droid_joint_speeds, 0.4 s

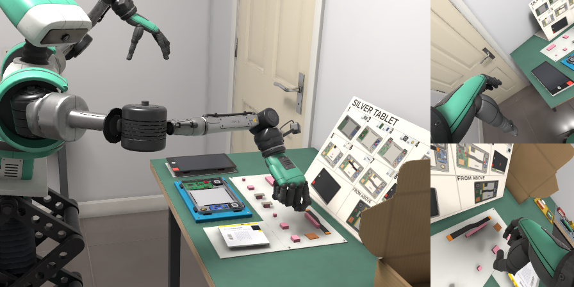R joints 105 48 -102 72 60 -87 95, 633 -403 901, -3 1 -100, 37 -93 -2, 17, tips 17 25 107, 17 69 108, 6 43 74, -10 40 66, -22 39 59. L joints 116 65 -58 126 -90 105 -122, 400 207 1167, 0 0 -100, -100 0 0, 96, tips 15 12 123, 21 -106 124, 4 -106 125, -13 -107 122, -28 -104 102. Torso joints 208. Base. Camera 83 -1512 1494, 29 90 -33, 96 -29 3

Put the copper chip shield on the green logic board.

[-0.21, -0.50, 0.08, -1.20, 0.04, 0.06, -0.06, 0.82, 0.000, 0.000, 0.000, 0.000, 0.000, 0.000, 0.000, 0.000, 0.000, 0.000, 0.000, 0.000, 0.000, 0.000, 0.000, 0.00, 0.00, 0.00, 0.00, 0.00, 0.00, 0.00, 0.00, 0.000, 0.000, 0.000, 0.000, 0.000, 0.000, 0.000, 0.000, 0.000, 0.000, 0.000, 0.000, 0.000, 0.000, 0.000, 0.000, 0.000, 0.000, 0.000]
